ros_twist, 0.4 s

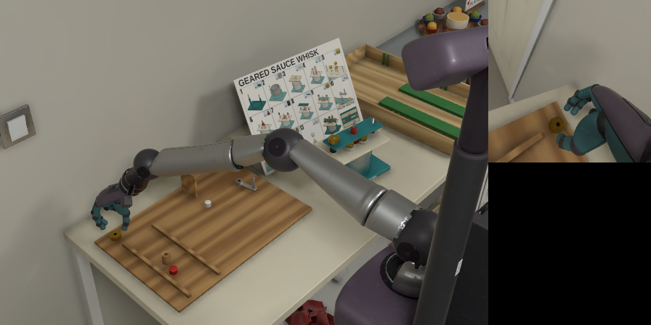R 782 275 57, 0 0 -100, 83 56 0, 41, tips 15 19 124, 24 75 125, 6 75 125, -10 40 66, -21 39 60. Base. Camera -365 906 1248, 57 -55 -62, -70 -71 -1

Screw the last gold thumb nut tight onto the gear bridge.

twist: {linear: {x: -0.007, y: 0.005, z: -0.057}, angular: {x: 0.00, y: 0.00, z: 0.02}}
gripper: {position: 0.041}
thumb: {thumb_x: 0.000, thumb_y: 0.000, thumb_z: 0.000}
index: {index_x: 0.000, index_y: 0.000, index_z: 0.000}
middle: {middle_x: 0.000, middle_y: 0.000, middle_z: 0.000}
ring: {ring_x: 0.000, ring_y: 0.000, ring_z: 0.000}
little: {little_x: 0.000, little_y: 0.000, little_z: 0.000}
cmd_vel: {linear: {x: 0.000, y: 0.000}, angular: {z: 0.000}}
